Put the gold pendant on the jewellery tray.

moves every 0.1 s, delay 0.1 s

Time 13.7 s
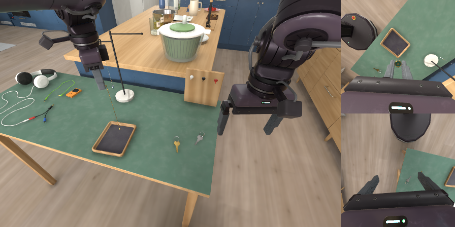C543 R545578317500600500400500498110e603506270 L443573361500600500460500591019e427500284

hold
hold
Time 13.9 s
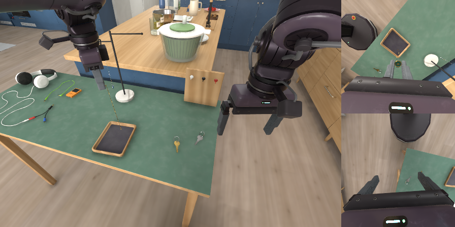C543 R545578317500600500400500498110e603506270 L443573361500600500460500591019e427500284

L500503498
L500506497
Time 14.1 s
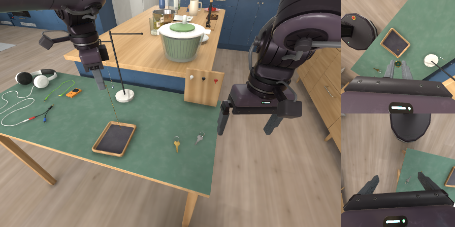C543 R545578317500600500400500498110e603506270 L443573361500600500460500591019e427500284

L500511496
L500517496
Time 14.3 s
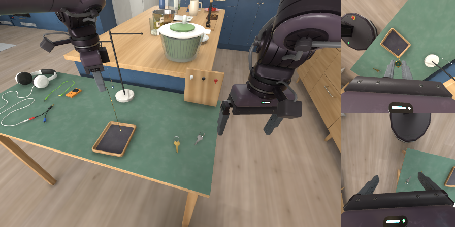C543 R545578317500600500400500498110e603506270 L443575361500600500460500592019e426501285

L499523495
L498528493
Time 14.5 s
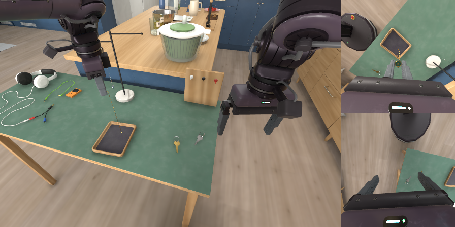C543 R545578317500600500400500498110e603506270 L443580360500600500460500591019e423502285

L498533492
L497537492
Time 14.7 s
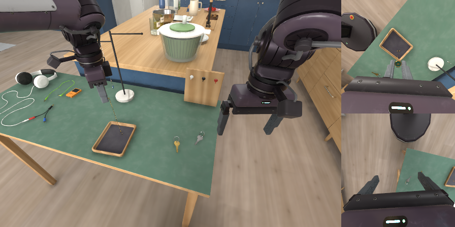C543 R545578317500600500400500498110e603506270 L443587359500600500460500591019e420504286

L497539492e483522510
L497540491e482527511
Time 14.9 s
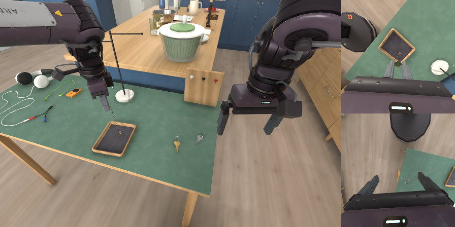C543 R545578317500600500400500498110e603506270 L442595357500600500460500591019e416508287

L496541491e483528510
L496540491500500499500e485528509
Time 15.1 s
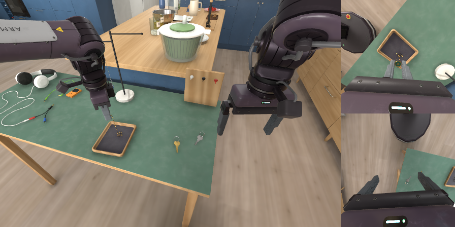C543 R545578317500600500400500498110e603506270 L442605355500600500460500592019e411513289

L496539490e488524507
L496537489e489525506
